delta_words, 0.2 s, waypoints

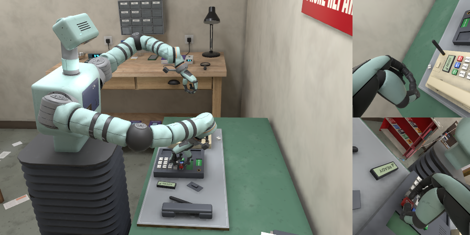R -7 704 1027, 0 100 -3, -100 0 5, 5, tips 15 26 91, 16 49 92, 5 38 53. L 51 541 1395, 0 100 0, -86 0 51, 0, tips 14 -34 90, 17 -43 91, 6 -37 57. Base. Camera 756, -1 43 90, 100 3 0

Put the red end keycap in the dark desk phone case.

R down 5 tipnear 1 close 5t501507497i501494497m500500500 L right 0 open 1t500498499i500502499m500500500 B500500500
